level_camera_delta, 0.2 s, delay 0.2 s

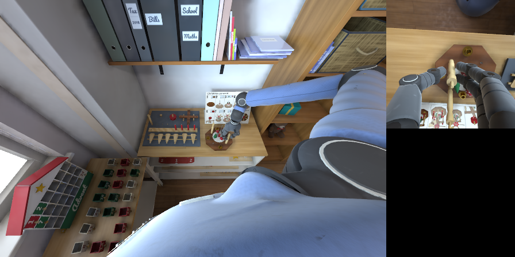R 279 857 555, 1 100 -1, -100 1 0, 20, tips 0 -22 176, 15 21 178, -15 20 178. Base. Head -23 53. Camera 980, 0 80 60, 100 0 0

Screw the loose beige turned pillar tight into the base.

R499500503499408501501t500500500i500500500m500500501 B500500500 E501500
